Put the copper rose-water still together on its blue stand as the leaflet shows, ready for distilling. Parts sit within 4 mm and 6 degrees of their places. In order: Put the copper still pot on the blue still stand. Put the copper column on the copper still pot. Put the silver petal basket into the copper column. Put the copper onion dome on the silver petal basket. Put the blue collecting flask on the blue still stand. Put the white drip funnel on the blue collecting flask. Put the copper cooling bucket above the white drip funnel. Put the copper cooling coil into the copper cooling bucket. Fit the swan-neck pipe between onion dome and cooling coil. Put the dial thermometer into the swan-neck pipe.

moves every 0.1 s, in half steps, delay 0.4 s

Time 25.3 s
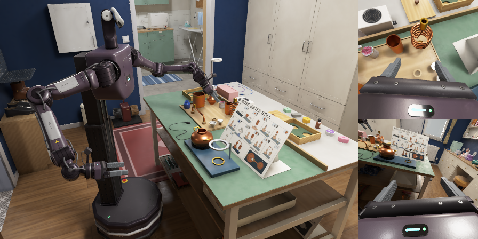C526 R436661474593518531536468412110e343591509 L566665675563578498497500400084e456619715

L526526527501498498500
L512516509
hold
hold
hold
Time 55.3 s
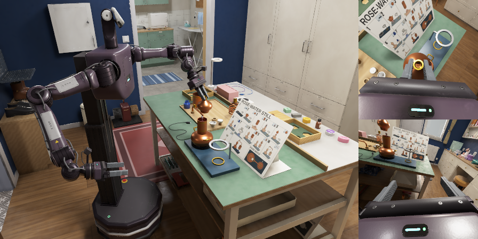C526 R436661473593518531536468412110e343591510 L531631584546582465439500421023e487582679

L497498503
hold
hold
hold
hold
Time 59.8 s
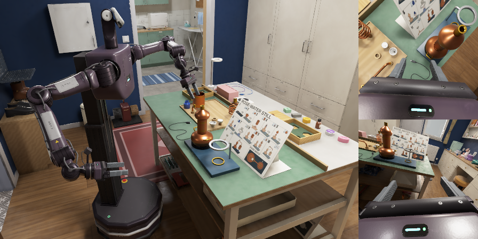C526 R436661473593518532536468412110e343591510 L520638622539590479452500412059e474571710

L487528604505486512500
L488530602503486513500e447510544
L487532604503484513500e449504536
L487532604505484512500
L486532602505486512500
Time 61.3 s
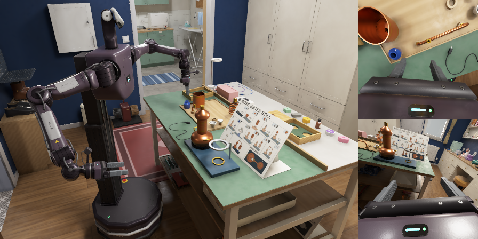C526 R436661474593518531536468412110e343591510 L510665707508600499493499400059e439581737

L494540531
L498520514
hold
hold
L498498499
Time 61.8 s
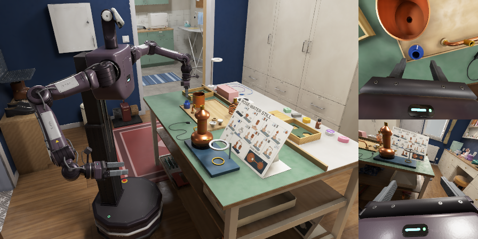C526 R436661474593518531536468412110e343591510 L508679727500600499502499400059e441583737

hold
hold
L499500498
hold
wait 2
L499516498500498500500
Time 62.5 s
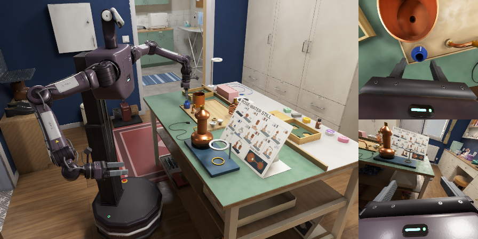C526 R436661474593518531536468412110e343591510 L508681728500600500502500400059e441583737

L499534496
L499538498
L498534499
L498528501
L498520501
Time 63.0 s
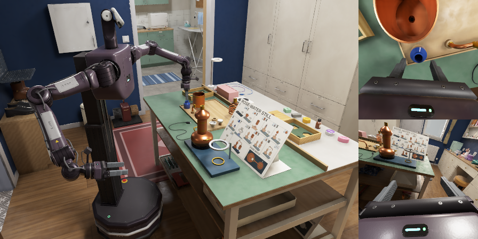C526 R436661474593518531536468412110e343591510 L508685727500600500503500400059e442584736

L498510499
hold
hold
hold
L498498499502500501460
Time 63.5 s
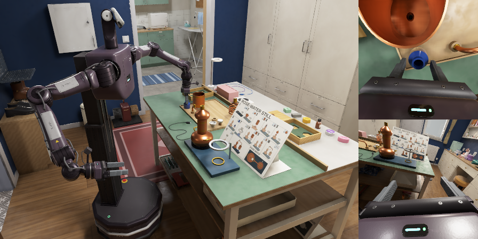C526 R436661474593518531536468412110e343591510 L508692727500600500503500400059e444586735

hold
hold
hold
hold
hold
hold
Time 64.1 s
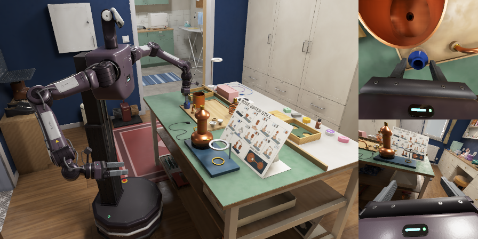C526 R436661474593518531536468412110e343591510 L508692727500600501503501400042e445586735

hold
L499482502
L500458500
L501432490499502496500
L504416478500506492500
L508412463503508490500
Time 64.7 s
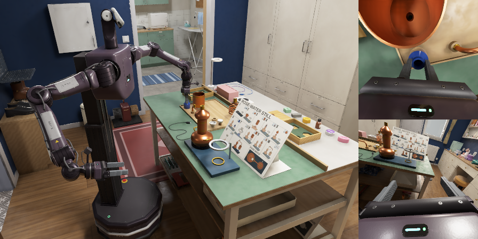C526 R436661474593518531536468412110e343591510 L508691727500600501503501400031e444585735

L513416450503508488500
L518426439502510486500
L519436428502510486500
L520444423502510486500
L521448419502510486500
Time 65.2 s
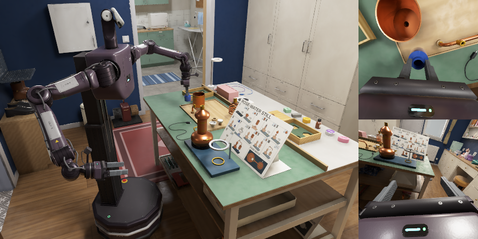C526 R436661474593518531536468412110e343591510 L510669719508600502498502400031e437581738

L522454415502510486500
L521456412500510485500e533486486
L521460412500510485500e535484484
L523460413500510484500e543486478
L521462411500510485500e546484475
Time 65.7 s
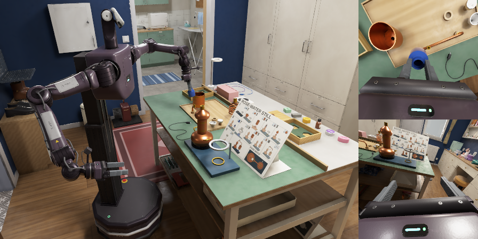C526 R436661474593518531536468412110e343591510 L516654697522598502488505401031e441579736

L521464412499510487500e552474466
L519466418500506492500e551462464
L516470432499504496500e548460459
L508482461499502498500e525472476
L501494490e506490493
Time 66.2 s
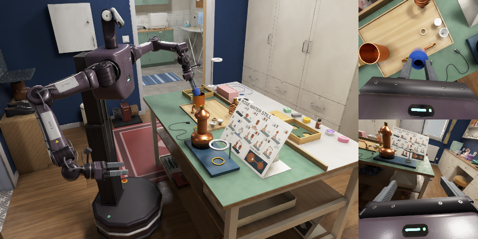C526 R436661474593518531536468412110e343591510 L523643672535594500480507402031e453574730

hold
hold
hold
hold
B501497500
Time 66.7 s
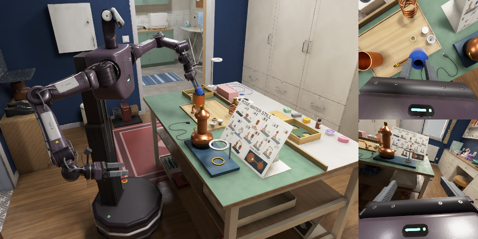C526 R436661473593518532536468412110e343591510 L525639662537593499478507403031e459568724

B505490500
B510479499
B515469498
B520460498
B524452498
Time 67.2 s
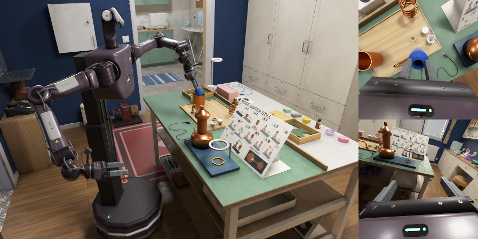C526 R436661472593518531536468412110e344591508 L526639662537593498478507403031e460568722

B526447498
B526445498
B526445498
B526446498
B525449498
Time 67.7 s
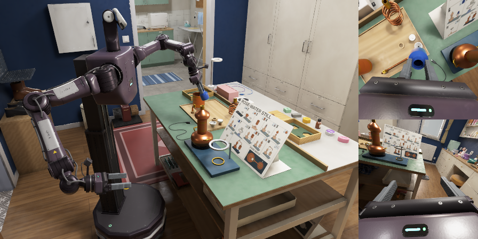C526 R445661447593518531535468412110e352591484 L536639635537593498477507403031e470568698

B522454498
B518463498
B514472499
B509482499
B504492500
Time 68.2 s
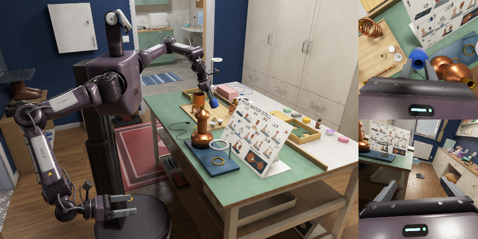C526 R455661416594518530534468412110e362591454 L547639603537593498477507403031e482568667

hold
hold
hold
hold
L499498496
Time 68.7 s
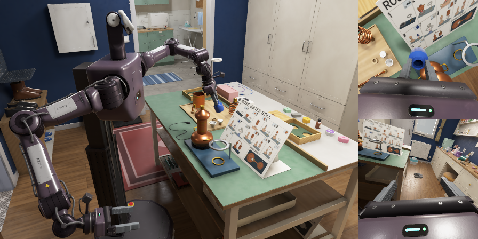C526 R458661407594518530534468412110e365591445 L550639594537593498477507403031e485568658

hold
hold
hold
hold
L498498481e514486485
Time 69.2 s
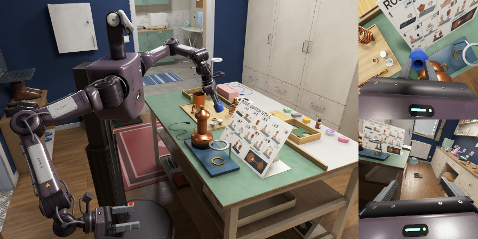C526 R458661407594518530534468412110e365591445 L550639594537593498476507403031e485568657

L496496458500502502500e526470467
L495494435501504506500e539456448
L493494418502508511500e550460432
L493496410501510515500e548456419
L492500407502512519500e546460410
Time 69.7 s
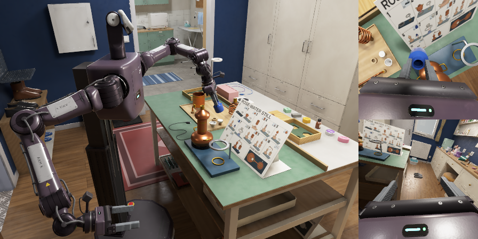C526 R458661407594518530534468412110e365591445 L550639590536593497476507403031e488565654

L492502407502514519500e540462403
L490506407502512519500e537476400
L491510411504512517500
L491518411504512517500
L492528416504512517500
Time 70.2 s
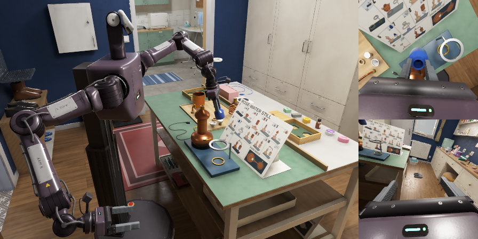C526 R458661407594518530534468412110e365591445 L548639564521598497465504406031e501553631

L492538422502512517500
L494550441501508513500
L495556460501506506500
L496546481
L497532497500500500500
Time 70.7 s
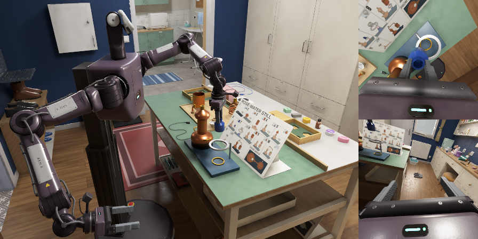C526 R458661407594518530534468412110e365591445 L546646540503600499455501411031e509556603

L497516503
hold
hold
hold
hold
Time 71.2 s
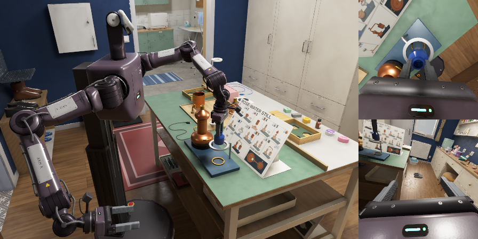C526 R458661407594518530534468412110e365591445 L546657534500600500452500412031e511563595

hold
L499496504
hold
L497498503
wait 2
L497504503
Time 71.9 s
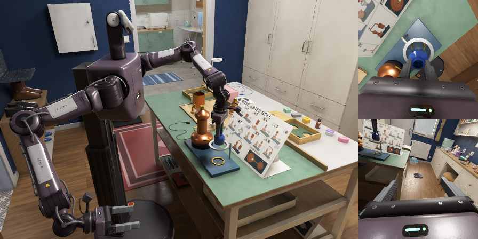C526 R458661407594518530534468412110e365591445 L546657534500600500452500412031e511563595

L497510503
L498516501
L498524501
L498536501
L498548501500500500500
L497558503
L497562503
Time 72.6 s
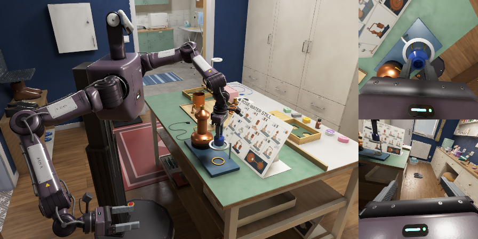C526 R458661407594518530534468412110e365591445 L546660534500600500452500412031e511566595

L500562502e501532480
L498560501
L498546501
L497534503
L499524504
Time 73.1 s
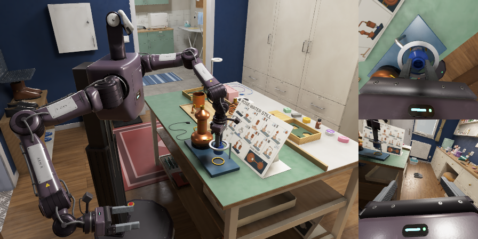C526 R458661407594518530534468412110e365591445 L546676534499600500452500412031e512575592

L500516502
L500506502
hold
hold
L498500501500500500510
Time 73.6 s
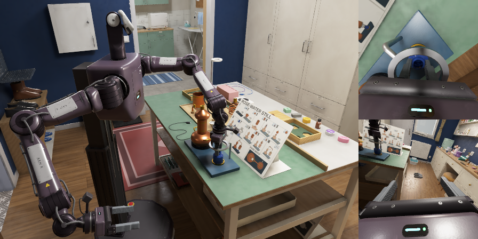C526 R458661407594518530534468412110e365591445 L546687534500600500452500412031e512580589

L498500501500500500506
hold
hold
L498500501
hold
hold
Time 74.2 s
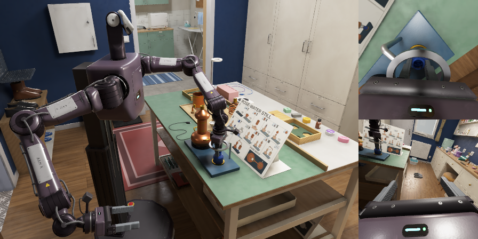C526 R458661407594518530534468412110e365591445 L546688534500600500452500412041e512581589

hold
L499474504
L499446504
L499422504
L498410501
L498414501
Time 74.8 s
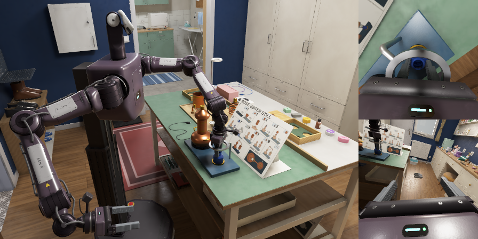C526 R458661407594518530534468412110e365591445 L546686534500600500452500412037e512579590

L497430503
L499460504
hold
hold
hold
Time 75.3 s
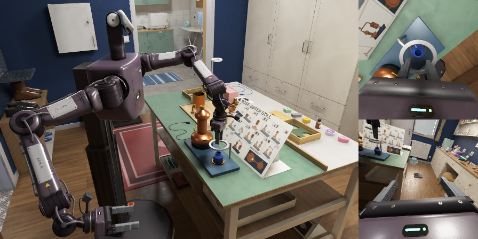C526 R458661407594518530534468412110e365591445 L546664534500600500452500412037e511567595

hold
L497470503500500500472
L499444506
L509442523499500498500
L518454545497498495500
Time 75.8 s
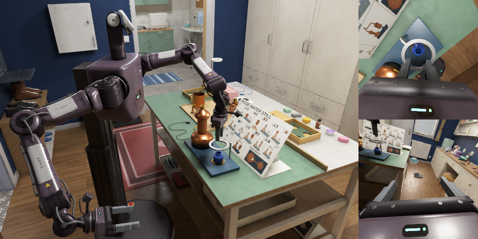C526 R458661407594518530534468412110e365591445 L546663534500600500452500412037e511566595

L532472572493494488500
L541488592491492479500e487486596
L541502603492490475500e482494601
L537506604494490476500e476502597
L533514603495490478500e472508588
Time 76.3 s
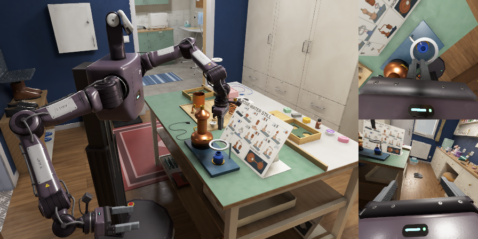C526 R458661407594518530534468412110e365591445 L550651543505600498454500411007e509559606

L528516604498490481500
L520520606502490484500
L513524608503490488500
L507528609503488495500e468532562
L500530609504488501500
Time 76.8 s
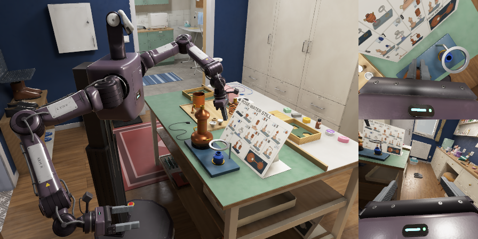C526 R458661407594518530534468412110e365591445 L561653572527596494463504407007e502560633

L493532605505490505500e470530546
L487534604504490509500e469534544
L481536604503490515500
L475540603501488521500
L470544598498488524500
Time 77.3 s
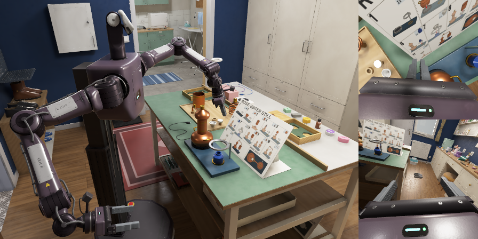C526 R458661407594518530534468412110e365591445 L563661601530595500473509404007e493567650

L467546595498490526500
L466550588496492524500
L468554579495494519500e499532504
L476552556497496512500
L484544531
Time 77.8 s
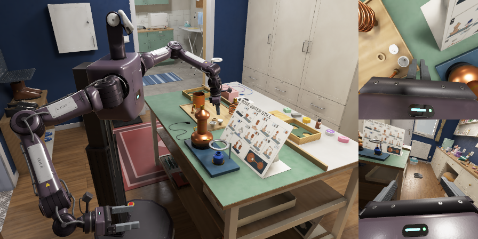C526 R458661407594518530534468412110e365591445 L556673629510599502482504402007e488573656

L493522513
L497506503500500500500
hold
hold
hold
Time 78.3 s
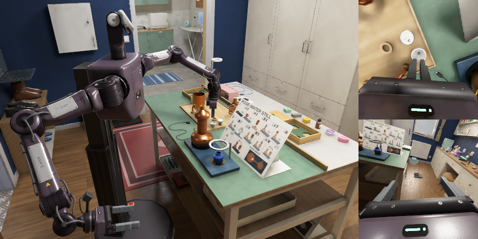C526 R458661407594518530534468412110e365591445 L551686642500600500485500401007e487580657

hold
L498498500
L499498498
hold
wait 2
L500518500
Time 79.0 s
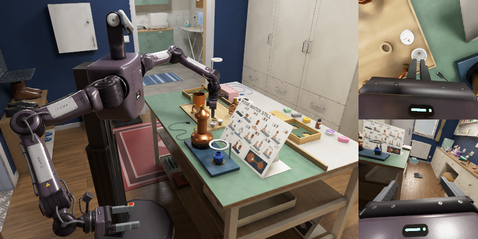C526 R458661407594518530534468412110e365591445 L551686642500600500485500401007e488580657

L498536500500498500500
L498540500
L500536500
L498530500
L498520501
L498510501
